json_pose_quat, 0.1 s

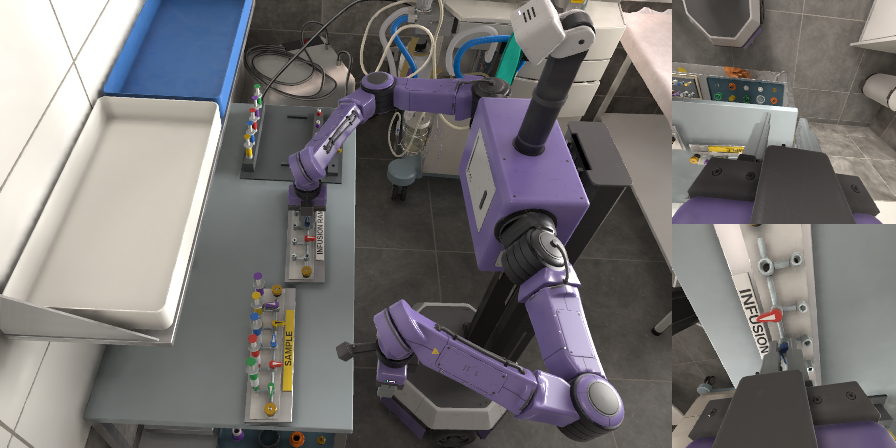R 529 -41 48, 0 0 -100, 100 0 0, 13. L 360 440 162, 0 0 -100, 12 99 0, 38. Camera 496 864 1159, -3 -63 -78, -100 0 4
{"right": {"position": [0.529, -0.041, 0.048], "rotation": [0.000, -0.707, -0.707, 0.000], "gripper": 0.013}, "left": {"position": [0.360, 0.440, 0.162], "rotation": [0.002, 0.061, 0.998, -0.001], "gripper": 0.038}}

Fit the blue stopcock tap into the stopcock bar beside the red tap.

{"right": {"position": [0.529, -0.041, 0.050], "rotation": [0.000, -0.707, -0.707, -0.001], "gripper": 0.007}, "left": {"rotation": [0.002, 0.061, 0.998, 0.000]}}
